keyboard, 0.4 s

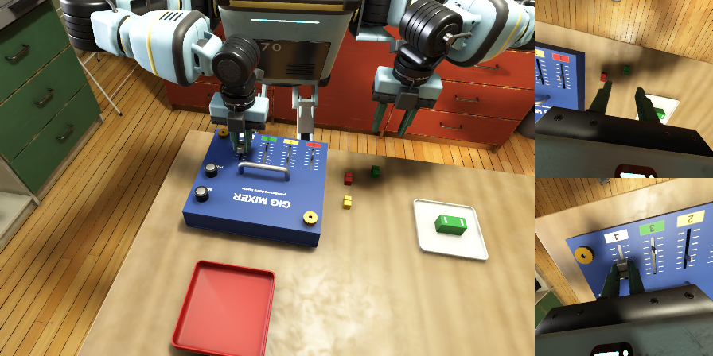R -46 514 537, 1 100 1, 99 -1 -17, 15. L 263 445 526, -1 100 0, 98 1 -19, 42. Base. Camera 1420, 2 76 65, 100 -2 0

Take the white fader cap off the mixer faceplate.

R> r11 x15
